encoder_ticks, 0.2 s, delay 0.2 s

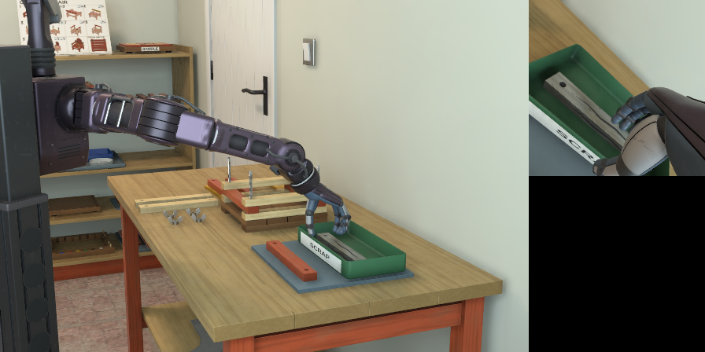R joints 80 113 -100 81 96 -35 1, 257 -662 77, -1 0 -100, 83 -55 -1, 46, tips 13 10 105, 18 68 106, 3 69 105, -11 69 102, -23 71 92. Torso joints 595. Base. Camera -1029 -1426 544, 79 57 -23, 58 -81 -1
2960,3330,908,2971,3145,1651,2057,46,13,10,105,18,68,106,3,69,105,-11,69,102,-23,71,92,595,0,0,2048

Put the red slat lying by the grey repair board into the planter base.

2942,3470,848,3155,3039,1730,2161,46,13,10,105,18,68,106,3,69,105,-10,69,102,-23,70,92,595,0,0,2048
